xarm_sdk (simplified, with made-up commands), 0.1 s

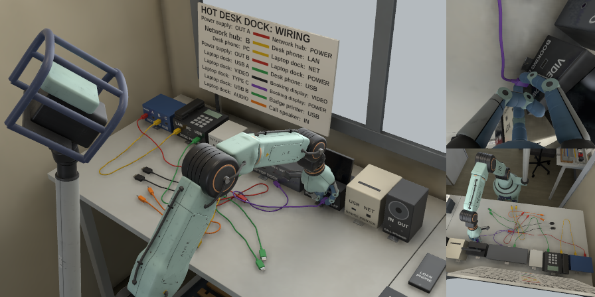R 632 -77 44, 30 -4 -95, 95 -9 30, 18, tips 0 28 102, 11 0 147, -12 1 147. Base. Camera -501 -759 1179, 59 56 -58, 65 -76 -7
arm.set_servo_cartesian([631.8, -76.9, 43.6, 162.5, 0.5, 84.3])
arm.set_gripper_position(109)
arm.move_thumb(0.0, 28.2, 102.0)
arm.move_index(11.3, 0.1, 146.5)
arm.move_middle(-11.8, 1.5, 147.0)
base.move(0.0, 0.0, 0.0)

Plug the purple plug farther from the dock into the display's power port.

arm.set_servo_cartesian([634.0, -77.4, 43.6, 162.5, 0.5, 86.3])
arm.set_gripper_position(89)
arm.move_thumb(0.0, 28.3, 101.9)
arm.move_index(-8.4, 1.3, 137.7)
arm.move_middle(8.9, 3.2, 137.9)
base.move(0.0, 0.1, 0.0)
